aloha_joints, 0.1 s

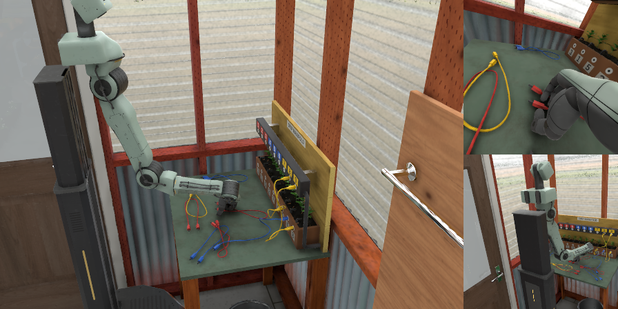R joints 20 11 76 41 -96 -69, 492 -1 -2, -29 19 -94, 54 84 0, 11, tips 23 35 128, 23 78 130, 8 52 90, -14 49 79. Torso joints 785. Base. Camera 235 -1622 1121, 17 88 -45, 98 -20 -2
[0.351, 0.196, 1.333, 0.708, -1.673, -1.209, 0.10, 0.023, 0.035, 0.128, 0.023, 0.078, 0.130, 0.008, 0.052, 0.090, -0.014, 0.049, 0.079, 0.785, 0.000, 0.000, 0.000]

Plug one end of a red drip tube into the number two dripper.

[0.351, 0.195, 1.335, 0.707, -1.674, -1.207, 0.07, 0.022, 0.038, 0.128, 0.023, 0.075, 0.130, 0.007, 0.052, 0.089, -0.014, 0.048, 0.079, 0.785, 0.000, 0.000, 0.000]
